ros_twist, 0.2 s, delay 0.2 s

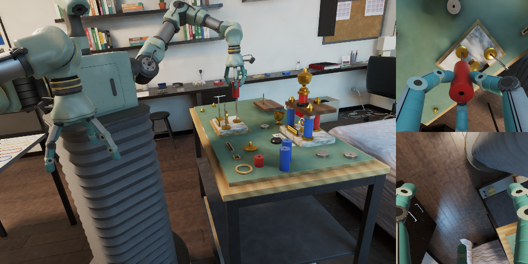R 354 -146 233, 0 0 -100, 0 100 0, 142, tips 0 -82 147, 71 41 147, -71 41 147. L 183 626 235, 0 0 -100, 66 -75 0, 28, tips 0 21 146, 19 -11 146, -20 -12 146. Base. Camera 929 -271 463, -71 60 -37, 67 74 -10

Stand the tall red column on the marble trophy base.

right_twist: {linear: {x: 0.000, y: 0.000, z: 0.000}, angular: {x: 0.00, y: 0.00, z: 0.00}}
right_gripper: {position: 0.142}
right_thumb: {thumb_x: 0.000, thumb_y: 0.000, thumb_z: 0.000}
right_index: {index_x: 0.000, index_y: 0.000, index_z: 0.000}
right_middle: {middle_x: 0.000, middle_y: 0.000, middle_z: 0.000}
left_twist: {linear: {x: 0.003, y: 0.000, z: -0.020}, angular: {x: 0.00, y: 0.00, z: 0.00}}
left_gripper: {position: 0.013}
left_thumb: {thumb_x: 0.000, thumb_y: 0.000, thumb_z: 0.000}
left_index: {index_x: 0.000, index_y: 0.000, index_z: 0.000}
left_middle: {middle_x: 0.000, middle_y: 0.000, middle_z: 0.000}
cmd_vel: {linear: {x: 0.000, y: 0.000}, angular: {z: 0.00}}
